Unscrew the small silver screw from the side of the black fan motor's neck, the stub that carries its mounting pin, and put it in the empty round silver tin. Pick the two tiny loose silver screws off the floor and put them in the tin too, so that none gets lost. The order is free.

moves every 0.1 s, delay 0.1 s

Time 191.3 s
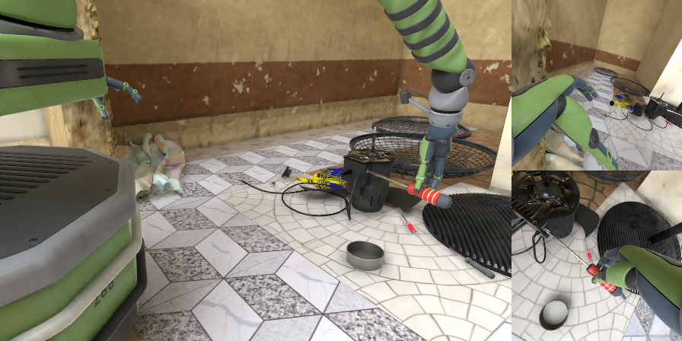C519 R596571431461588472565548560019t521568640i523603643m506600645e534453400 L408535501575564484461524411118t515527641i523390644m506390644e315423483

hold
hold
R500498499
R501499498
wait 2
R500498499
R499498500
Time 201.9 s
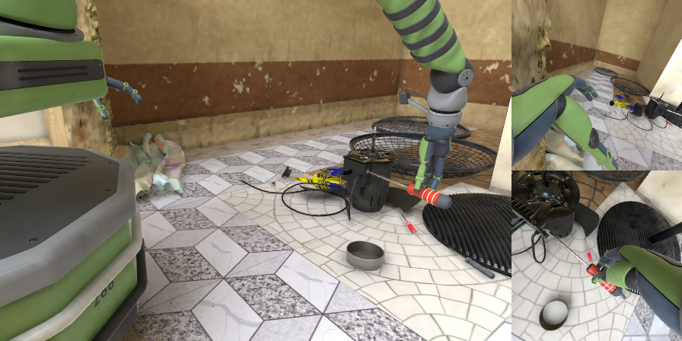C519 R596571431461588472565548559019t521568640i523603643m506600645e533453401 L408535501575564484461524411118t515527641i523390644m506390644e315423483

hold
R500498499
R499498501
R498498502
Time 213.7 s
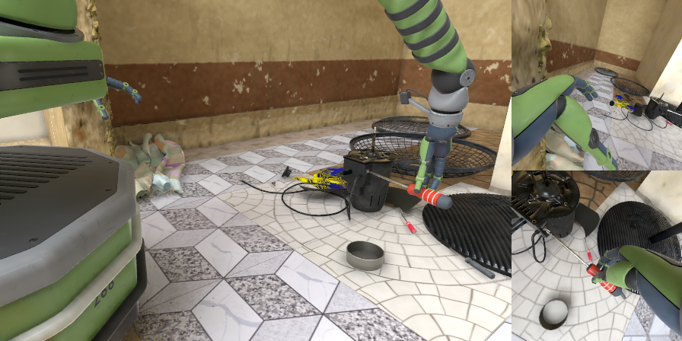C519 R596571431461588472565548560019t521568640i523603643m506600645e534453400 L407535501575564484461524411118t515527641i523390644m506390644e315423483

R498498502
hold
hold
hold
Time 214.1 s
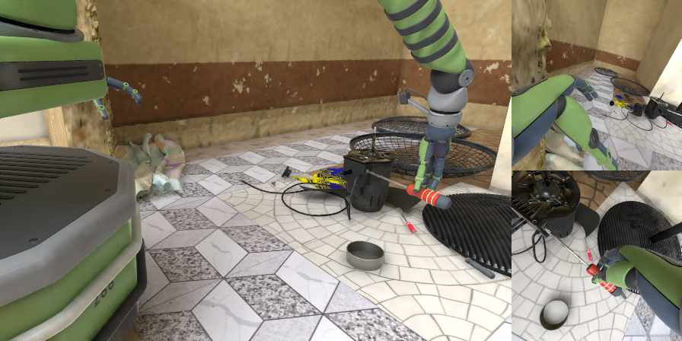C519 R596571431461588472565548559019t521568640i523603643m506600645e534453400 L408535501575564484461524411118t515527641i523390644m506390644e315423483

hold
R500498501
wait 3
R500498499
R501498498
hold
hold
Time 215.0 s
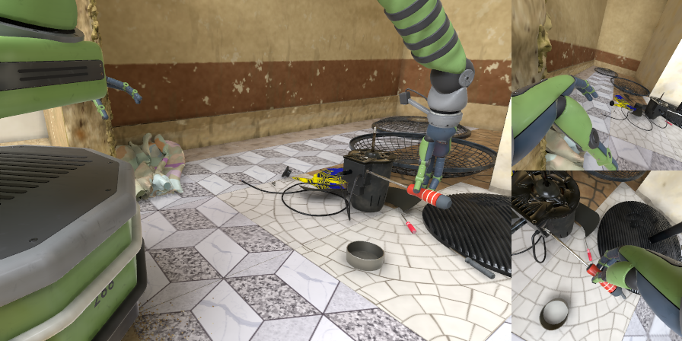C519 R596571431461588472565548559019t521568640i523603643m506600645e534453400 L407535501575564484461524411118t515527641i523390644m506390644e315423483

hold
R499498500
R499498501
R498498502
hold
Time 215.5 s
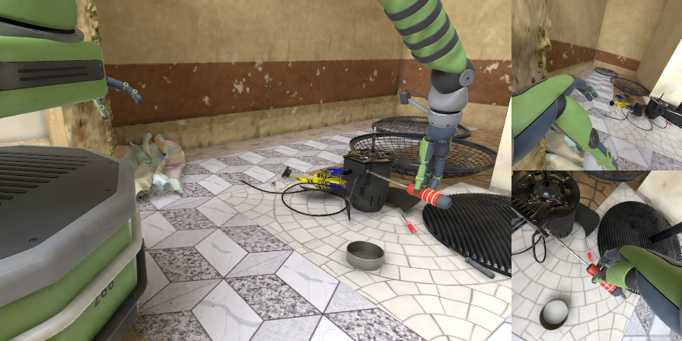C519 R596571431461588472565548560019t521568640i523603643m506600645e534453400 L408535501575564484461524411118t515527641i523390644m506390644e315423483

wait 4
R501498499
R501498498
hold
R501499498
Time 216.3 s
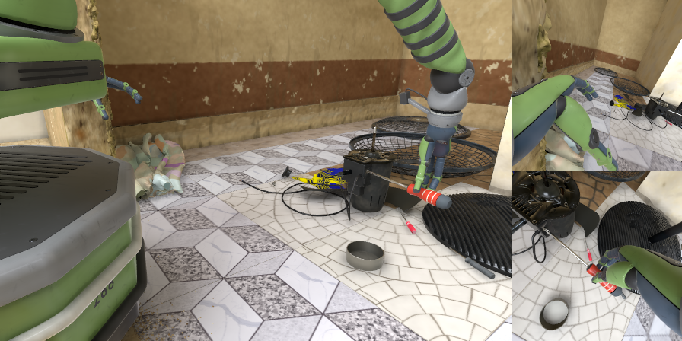C519 R596571431461588472565548559019t521568640i523603643m506600645e534453400 L408535501575564484461524411118t515527641i523390644m506390644e315423483

R500499499
R500499501
R499498502
R498498502
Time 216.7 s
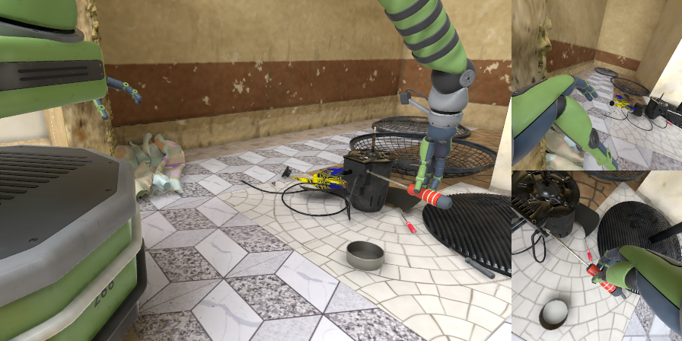C519 R596571431461588472565548560019t521568640i523603643m506600645e534453400 L407535501575564484461524411118t515527641i523390644m506390644e315423483

hold
R499498501
hold
hold
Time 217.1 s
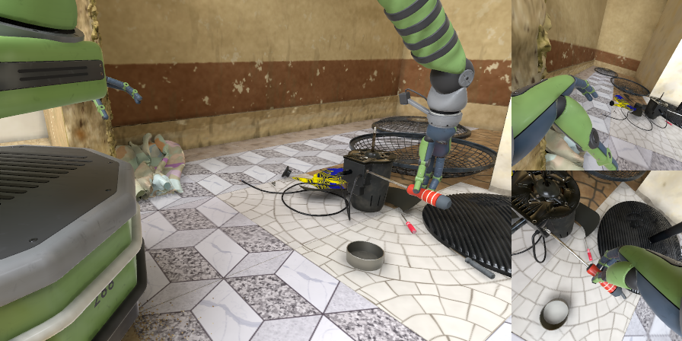C519 R596571431461588472565548559019t521568640i523603643m506600645e534453400 L408535501575564484461524411118t515527641i523390644m506390644e315423483

hold
R500498499
R501498498
hold
R501498498
R500499499
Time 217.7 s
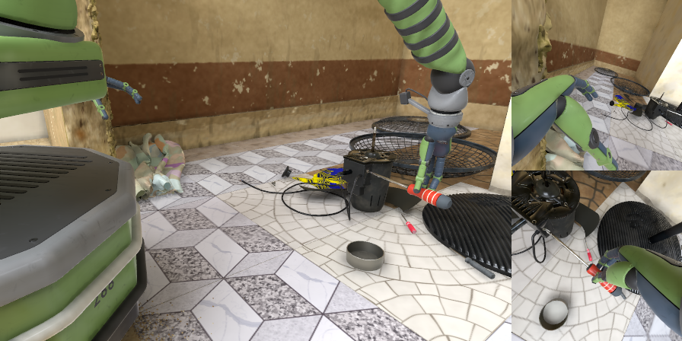C519 R596571431461588472565548559019t521568640i523603643m506600645e534453400 L408535501575564484461524411118t515527641i523390644m506390644e315423483

R499499500
R499499501
R498498502
hold
hold
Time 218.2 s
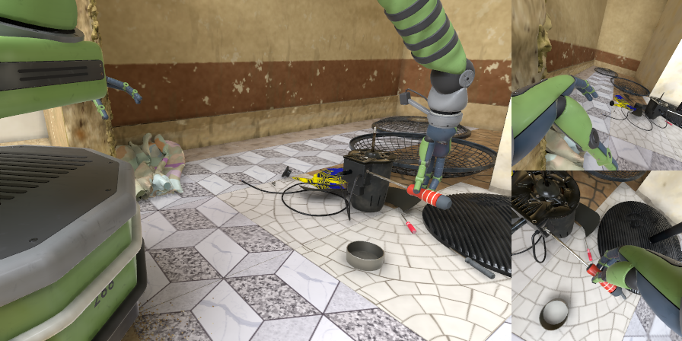C519 R596571431461588472565548560019t521568640i523603643m506600645e534453400 L408535501575564484461524411118t515527641i523390644m506390644e315423483

hold
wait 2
R499498501501500499500
R498499501502500498500
R497500500503500495500
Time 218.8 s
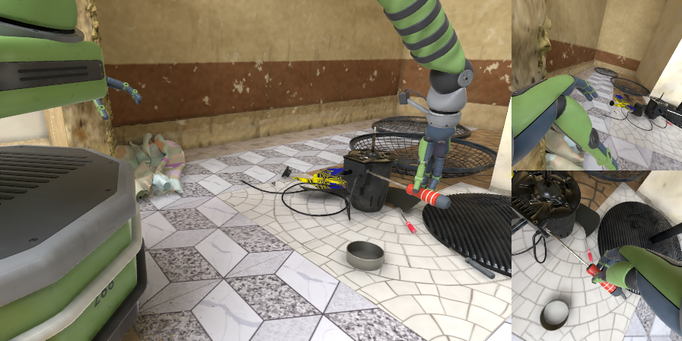C519 R596571431461588473565547560019t521568640i523603643m506600645e534453400 L408535501575564484461524411118t515527641i523390644m506390644e315423483

R497501499505500491500
R495502498509500486500
R493504497512500481500
R492507495516500476500
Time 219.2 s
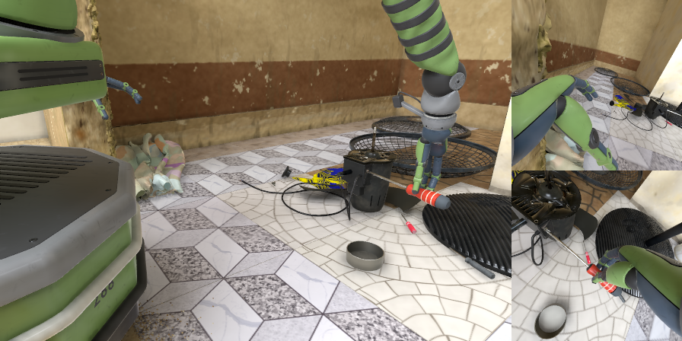C519 R596573431470593478569537562019t521568640i523603643m506600645e534447398 L408535501575564484461524411118t515527641i523390644m506390644e315423483

R491509495518500472500
R491511495519500469500
R493510497520500467500
R495510498521500467500
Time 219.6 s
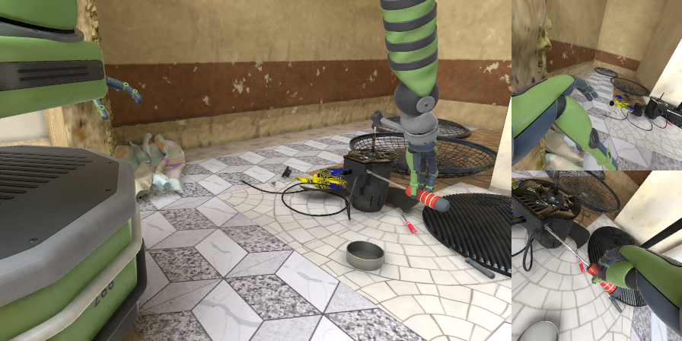C519 R594577431498600495575505566019t521568640i523603643m506600645e538441382 L408535501575564484461524411118t515527641i523390644m506390644e315423483

R498509499522500466500
R499510501523500466500
R500511501523500465500
R501513502524499466500
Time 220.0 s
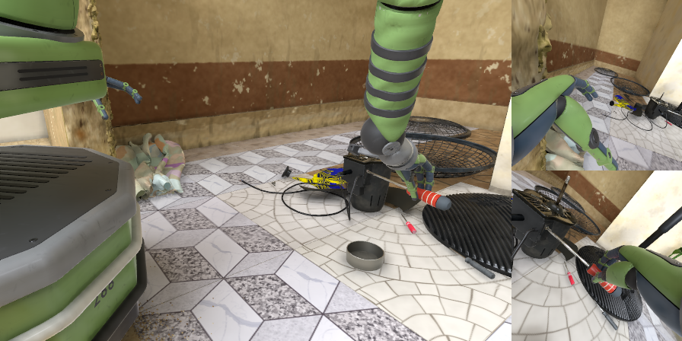C519 R595580431528595512571471564019t521568640i523603643m506600645e539457357 L407535501575564484461524411118t515527641i523390644m506390644e315423483

R501514502523499466500
R502515502523499466500
R502516503522500467500
R503516504521500468500
